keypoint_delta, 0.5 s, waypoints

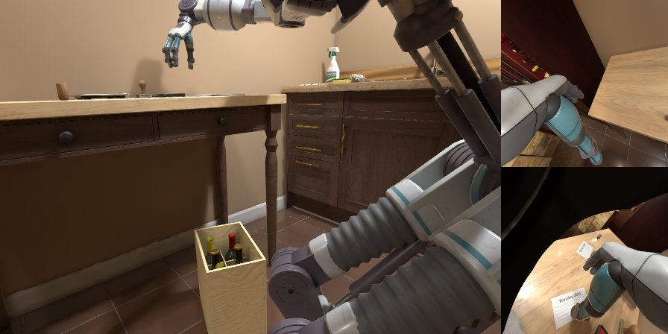R -273 -128 1172, 0 100 -1, -40 -1 -92, 88, tips 21 4 153, 30 112 154, 6 112 154. L -563 -253 541, 0 100 0, 100 0 -8, 119, tips 22 14 152, 30 -130 154, 6 -130 154. Camera 863, -1 26 97, 100 3 0

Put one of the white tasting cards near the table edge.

R478563518445499505560500498t500500500i500500500m500500500 L500499500
